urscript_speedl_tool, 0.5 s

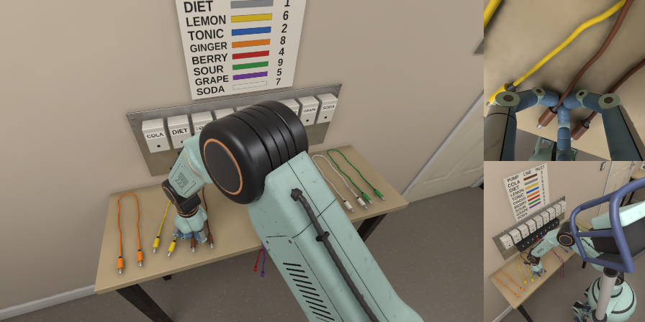R -153 694 365, 0 100 0, 97 0 26, 5, tips 0 -18 134, 7 3 135, -6 3 135. Base. Camera 1515, 0 69 72, 100 0 0

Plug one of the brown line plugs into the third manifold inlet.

speedl(in_tool([0.000, 0.001, -0.002, 0.00, 0.00, 0.00]), a=5)
rq_move(224)
set_thumb([0.000, 0.041, -0.031])
set_index([-0.042, -0.024, -0.053])
set_middle([0.041, -0.024, -0.053])
set_base([0.000, 0.000, 0.000])
